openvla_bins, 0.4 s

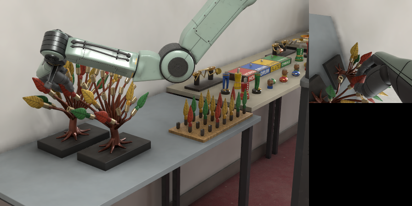R -286 -51 1662, 43 48 77, -82 -16 55, 13, tips 20 40 148, 31 72 150, 9 72 150, -14 48 76. Camera 780, -1 -94 -33

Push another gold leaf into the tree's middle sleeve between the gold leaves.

142 95 141 113 147 144 60 128 124 128 128 131 128 128 132 128 128 128 129
